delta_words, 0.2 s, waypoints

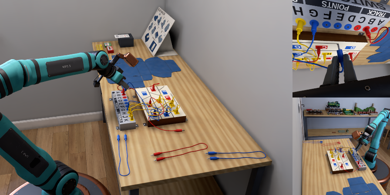R -98 659 1230, 51 77 39, -61 1 79, 11. Camera 1604, 0 51 86, 100 -1 0

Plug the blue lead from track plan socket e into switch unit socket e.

R right 3 down 44 away 9 tipaway 0 close 11
